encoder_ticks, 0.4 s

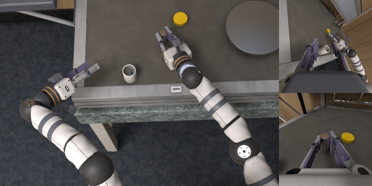R joints 120 -17 76 21 80 28 33, 728 116 56, 87 36 -34, 38 -92 0, 22. L joints 156 15 -47 63 92 -90 -52, 571 360 142, 67 -66 -33, -26 -63 73, 44. Torso joints 400. Camera 77 149 1247, 34 5 -94, -2 -100 -6
3411,1854,2910,2288,2953,2368,2425,22,3820,2216,1513,2766,3100,1025,1455,44,400

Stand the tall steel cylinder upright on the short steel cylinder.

3501,1934,2901,2487,2926,2401,2525,0,3820,2217,1513,2766,3100,1024,1455,44,400
